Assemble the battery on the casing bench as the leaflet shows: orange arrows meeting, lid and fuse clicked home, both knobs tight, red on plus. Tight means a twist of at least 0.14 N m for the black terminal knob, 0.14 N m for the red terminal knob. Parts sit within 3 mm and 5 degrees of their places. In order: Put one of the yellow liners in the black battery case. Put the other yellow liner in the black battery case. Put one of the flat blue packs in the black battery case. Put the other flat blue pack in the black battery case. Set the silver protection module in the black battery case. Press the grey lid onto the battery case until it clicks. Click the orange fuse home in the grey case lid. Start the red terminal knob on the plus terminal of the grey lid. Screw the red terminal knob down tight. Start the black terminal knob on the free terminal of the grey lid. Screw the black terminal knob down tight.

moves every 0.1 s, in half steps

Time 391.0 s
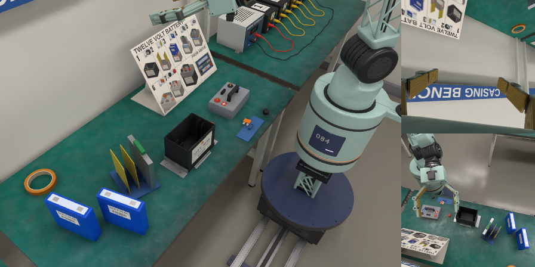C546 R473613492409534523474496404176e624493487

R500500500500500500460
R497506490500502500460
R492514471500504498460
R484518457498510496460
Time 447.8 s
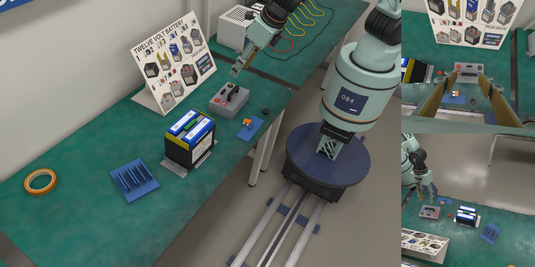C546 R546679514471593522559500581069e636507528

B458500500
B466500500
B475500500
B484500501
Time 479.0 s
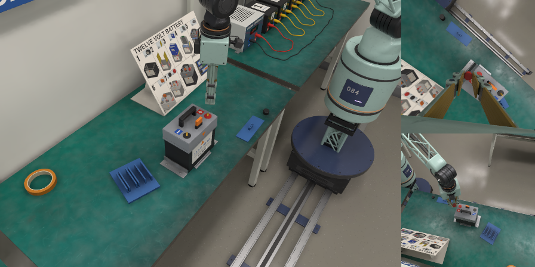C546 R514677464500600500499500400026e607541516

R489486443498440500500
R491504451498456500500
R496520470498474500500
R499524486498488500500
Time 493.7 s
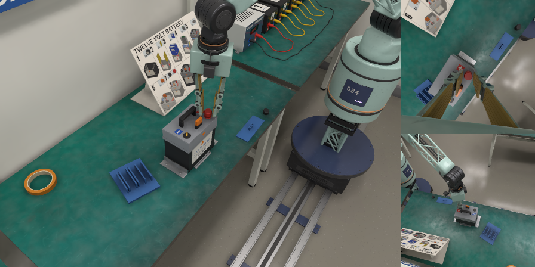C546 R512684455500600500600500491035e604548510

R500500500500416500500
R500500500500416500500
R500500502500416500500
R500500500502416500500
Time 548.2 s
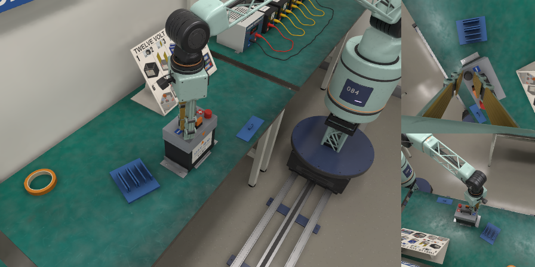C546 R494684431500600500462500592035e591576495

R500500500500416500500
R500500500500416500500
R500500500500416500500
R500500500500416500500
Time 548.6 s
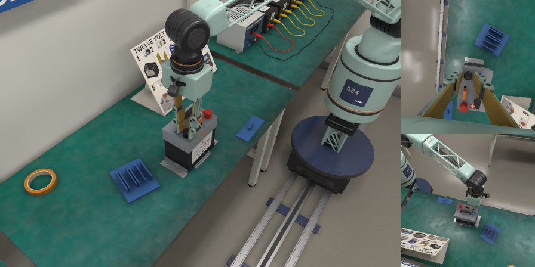C546 R494684431500600500415500553035e591576495

R500500500500418500500
R500500500500418500500
R500500500500416500500
R500500502500416500500
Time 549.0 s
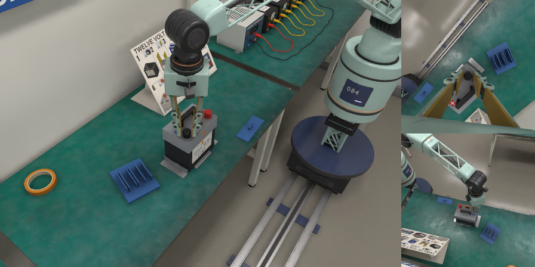C546 R494684431500600500400500494035e591576495

R500500502500416502500
R500500500500418502500
R500498498500418500500
R500500500500416500500
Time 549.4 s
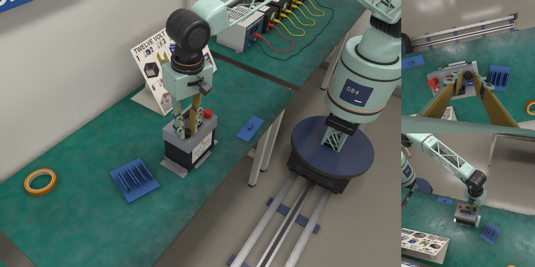C546 R494684431500600500422500437035e591576495

R500500500500416500500
R500498500500418500500
R500500500500418500500
R500502500500436500487
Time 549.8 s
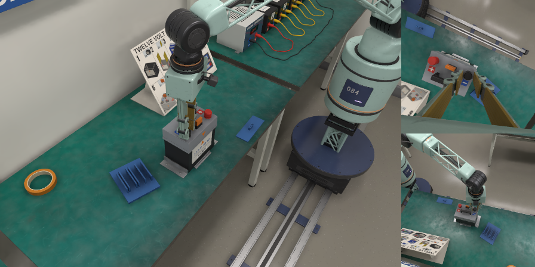C546 R494684431500600500472500404035e591576495

R500500500500498500500
R500500500500556500500
R500500500500582500500
R500500500500586500500
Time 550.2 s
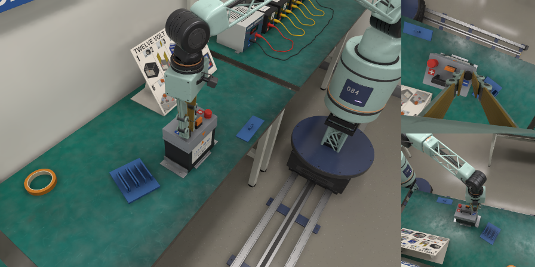C546 R494684431500600500451500413026e591576495

R500500500500584500500
R500500500500584500500
R500500500500584500500
R500500500500584500500
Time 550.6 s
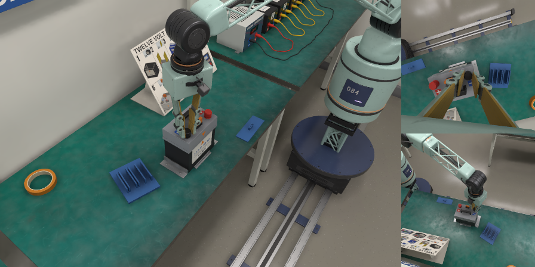C546 R494684431500600500409500458026e591576495

R500500500500584500500
R500500500500584500500
R500500500500582500500
R500500500500582500500
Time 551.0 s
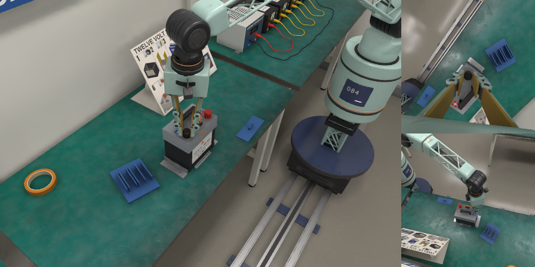C546 R494684431500600500402500518026e591575495

R500500500500584500500
R500500500500584500500
R500500500500584500500
R500500500500584500500
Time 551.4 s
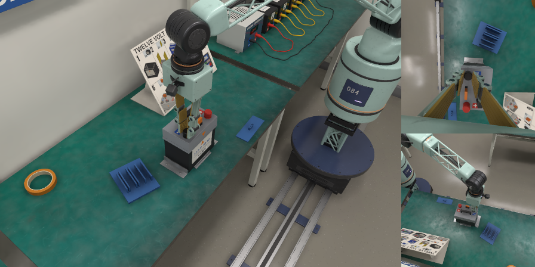C546 R494684431500600500430500572026e591576495

R500500500500582500500
R500500500500582500500
R500500500500584500500
R500498500500584500500
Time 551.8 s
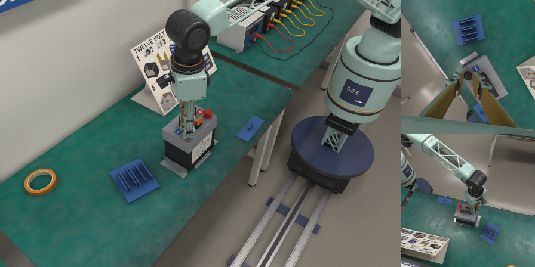C546 R494684431500600500484500599026e591576495

R500498500500584500500
R500498500500584500500
R500498500500584500500
R500498500500584500500
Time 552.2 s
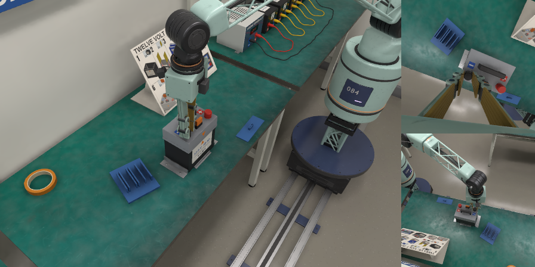C546 R494684431500600500545500589026e591576494

R500498500500582500500
R500498500500582500500
R500498500500584500500
R500498500500584500500
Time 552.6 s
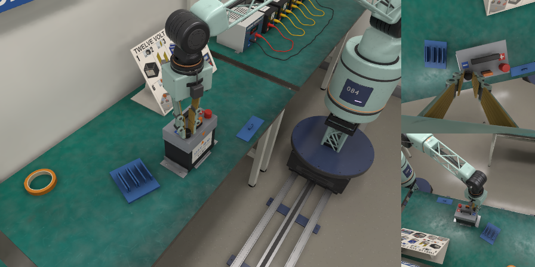C546 R494684431500600500588500547026e591576494

R500498500500584500500
R500498500500584500500
R500498500500584500500
R500498500500582500500
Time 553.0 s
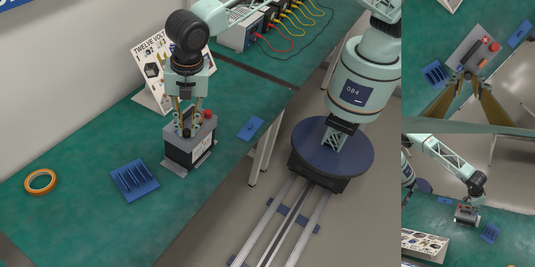C546 R494684431500600500599500487026e591576495

R500498500500582500500
R500498500500584500500
R500498500500568500500
R500498500500536500500
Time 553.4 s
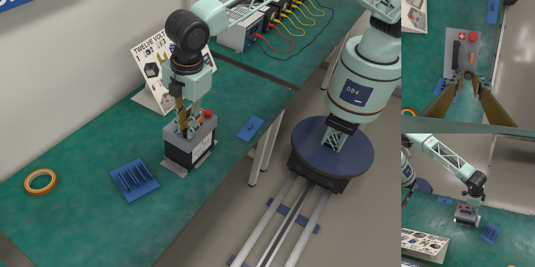C546 R494684431500600500576500435026e591576495

hold
hold
R500498500500464500510
R500498500500430500509
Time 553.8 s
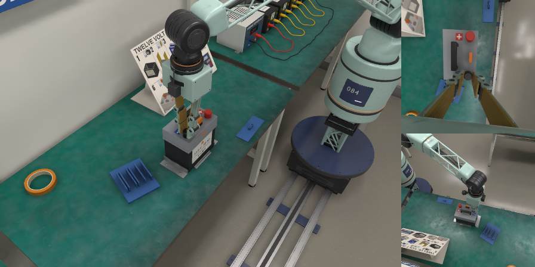C546 R494684431500600500579500439026e591576495

R500498500500416500500
R500500500500416500500
R500502500500416500500
R500500500500416500500
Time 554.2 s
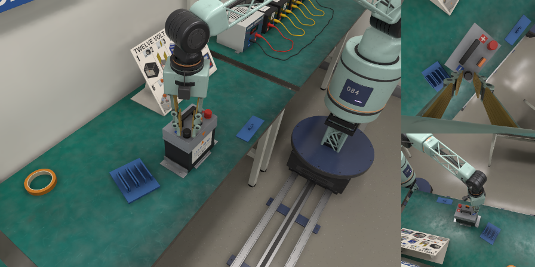C546 R494684431500600500600500496035e591576495

R500500500500418500500
R500500500500418500500
R502500500500416500500
R502500500500416500500
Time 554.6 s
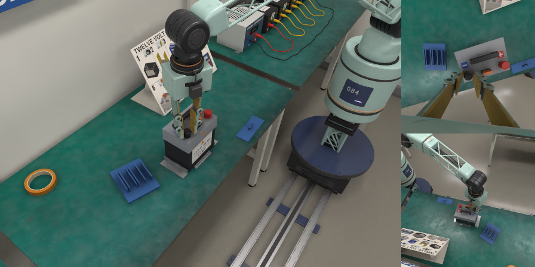C546 R494684431500600500584500555035e591576495

R500500500500418500500
R498500500500418500500
R500500500500416500500
R500500500500416500500
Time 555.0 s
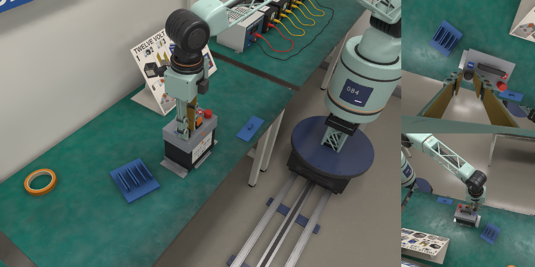C546 R494684431500600500537500593035e591576495

R500500500500416500500
R500500500500416500500
R500500500500418500500
R500500500500418500500
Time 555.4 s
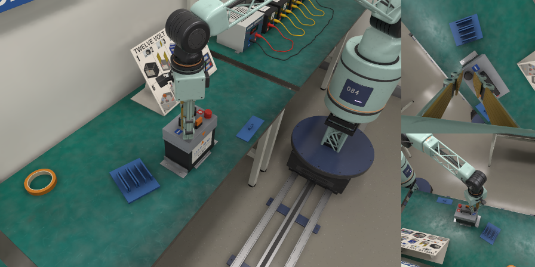C546 R494684431500600500476500597035e591576495

R500500500500416500500
R500500500500416500500
R500500500500418500500
R500500500500418500500
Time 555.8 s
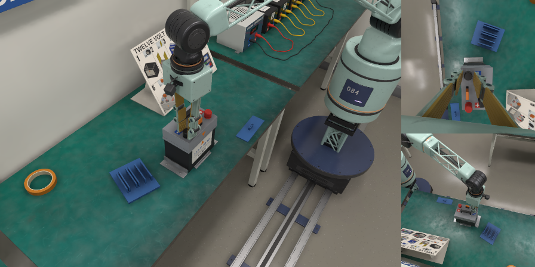C546 R494684431500600500424500565035e591576495

R500500500500416500500
R500500500500416500500
R500500500500416500500
R500500500500418500500
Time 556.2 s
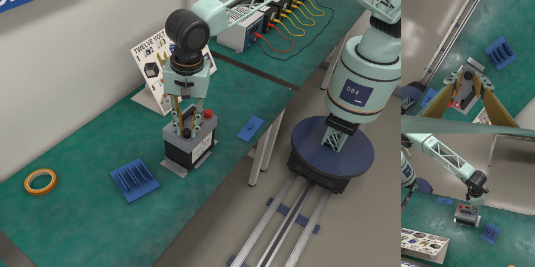C546 R494684431500600500400500509035e591576495

R500500500500416500500
R500500500500416500500
R500500500500416500500
R500500500500418500500
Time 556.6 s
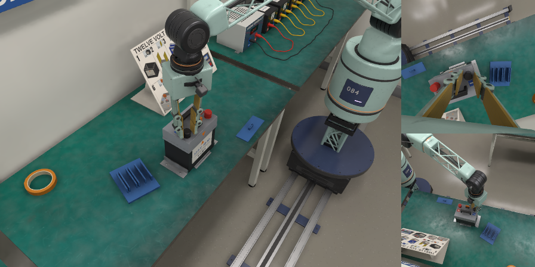C546 R494684431500600500414500450035e591576495

R500500500500418500500
R500500500500416500500
R500500500500416500500
R500500500500416500500
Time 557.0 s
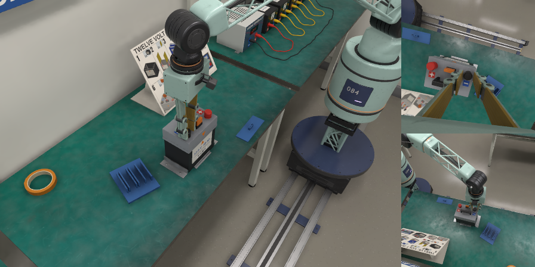C546 R494684431500600500458500409035e591576494

R500500502500438500485
R500500500500500500500
R500500500500556500500
R500500500500582500500
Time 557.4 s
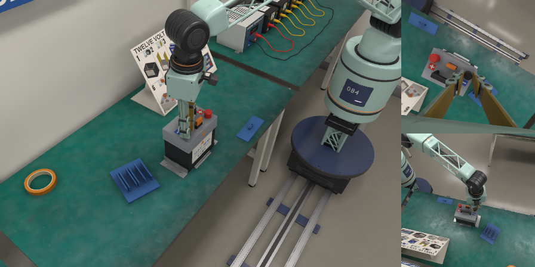C546 R494684431500600500465500406027e591576494

R500500500500586500500
R500500500500584500500
R500500500500584500500
R500500500500584500500
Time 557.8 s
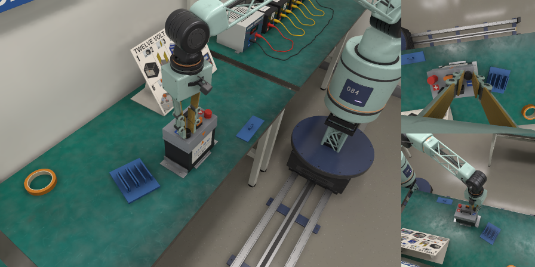C546 R494684431500600500417500444026e591576495

R500500500500584500500
R500500500500582500500
R500500500500582500500
R500500500500584500500
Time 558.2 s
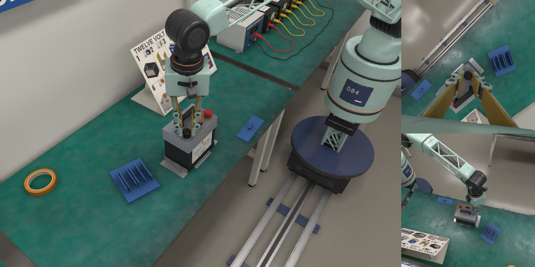C546 R494684431500600500400500502026e591576495

R500500500500584500500
R500500500500584500500
R500500500500584500500
R500500500500584500500
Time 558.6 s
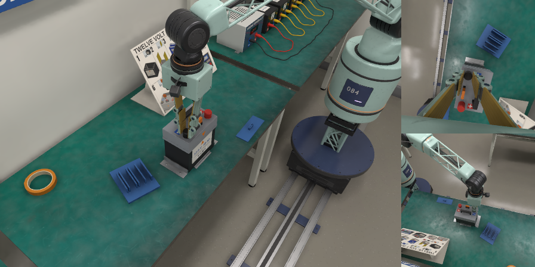C546 R494684431500600500420500560026e591576495

R500500500500582500500
R500500500500582500500
R500500500500584500500
R500500500500584500500
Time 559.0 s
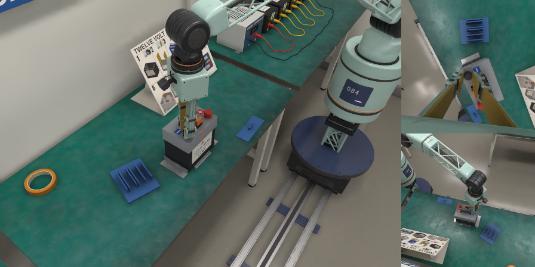C546 R494684431500600500469500595026e591576495

R500500500500584500500
R500500500500584500500
R500500500500584500500
R500500500500582500500
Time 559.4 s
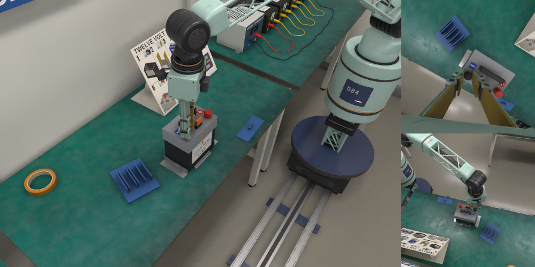C546 R494684431500600500530500595026e591575495

R500500500500582500500
R500500500500584500500
R500500500500584500500
R500498500500584500500
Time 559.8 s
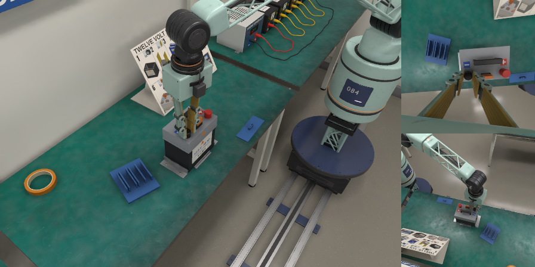C546 R494684431500600500580500560026e591576495

R500498500500582500500
R500498500500584500500
R500498500500584500500
R500500500500584500500
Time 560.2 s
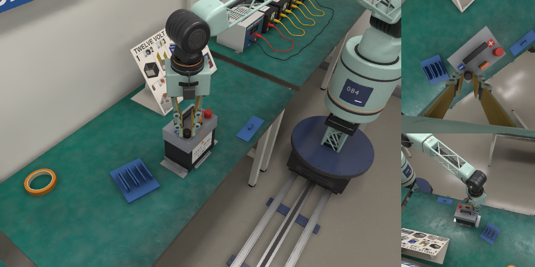C546 R494684431500600500600500504026e591576495

R500500500500576500500
R500500500500556500500
R500500500500478500500
R500500500500458500504
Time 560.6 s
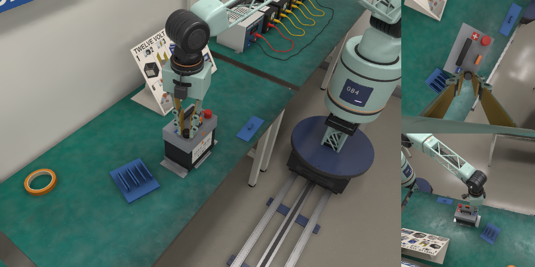C546 R494684431500600500597500476027e591576494

hold
hold
R500500500500500500504
R500500500500514500500
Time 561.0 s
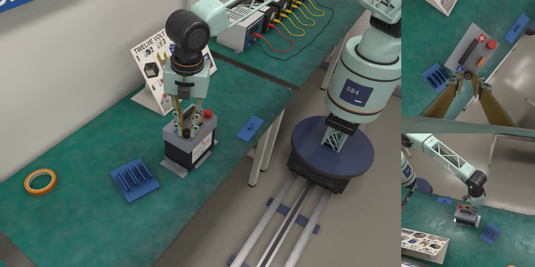C546 R494684431500600500599500485026e591576494

R500500500500546500500
R500500500500572500500
R500500500500582500500
R500500500500568500500
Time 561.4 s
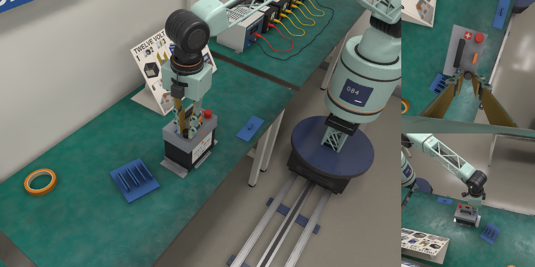C546 R494684431500600500584500445027e591576494

R500500500500538500500
R500500500500512500504
hold
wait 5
R502502500
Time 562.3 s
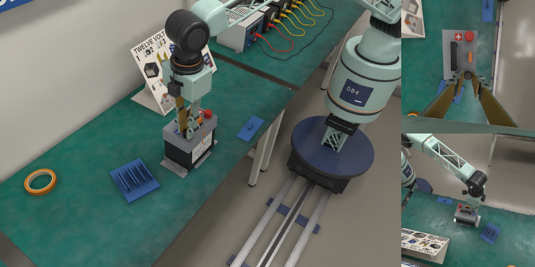C546 R494684431500600500574500432026e591576494

hold
hold
R500500500
hold
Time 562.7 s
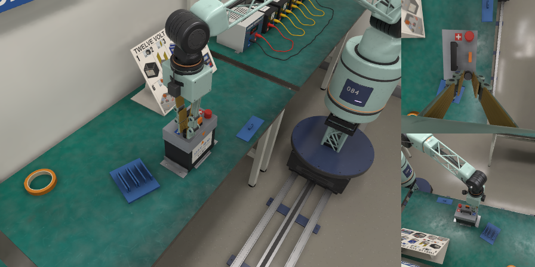C546 R494684431500600500574500432026e591576494

hold
hold
R500500500500500500510
R500500500500500500508
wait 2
